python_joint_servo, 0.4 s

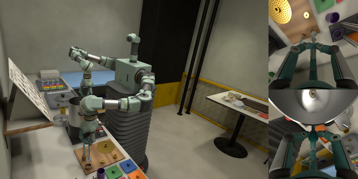R joints 106 26 -101 121 -108 95 -39, 392 -77 1027, 0 -1 -100, 22 -98 0, 23, tips 0 -19 146, 17 10 147, -17 9 146. L joints 84 47 -85 78 -129 109 87, 570 346 953, 0 0 -100, -2 100 0, 4, tips 0 11 146, 8 -4 146, -9 -5 146. Torso joints 398. Base. Camera 909 1035 1573, -63 -69 -35, -77 63 12
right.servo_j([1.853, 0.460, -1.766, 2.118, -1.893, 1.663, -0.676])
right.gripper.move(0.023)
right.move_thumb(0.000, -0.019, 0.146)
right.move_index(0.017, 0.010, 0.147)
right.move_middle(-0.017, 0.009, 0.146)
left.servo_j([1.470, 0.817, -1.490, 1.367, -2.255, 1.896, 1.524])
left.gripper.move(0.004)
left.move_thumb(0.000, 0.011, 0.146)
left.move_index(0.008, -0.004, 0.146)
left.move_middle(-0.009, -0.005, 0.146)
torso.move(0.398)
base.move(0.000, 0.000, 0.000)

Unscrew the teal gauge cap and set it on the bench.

right.servo_j([1.895, 0.453, -1.813, 2.120, -1.854, 1.609, -1.226])
right.gripper.move(0.008)
right.move_thumb(0.000, -0.006, 0.139)
right.move_index(-0.004, -0.002, 0.134)
right.move_middle(0.003, 0.000, 0.135)
left.servo_j([1.470, 0.817, -1.490, 1.366, -2.255, 1.896, 1.524])
left.gripper.move(0.000)
left.move_thumb(-0.001, -0.001, 0.139)
left.move_index(-0.005, 0.002, 0.138)
left.move_middle(0.007, 0.006, 0.136)
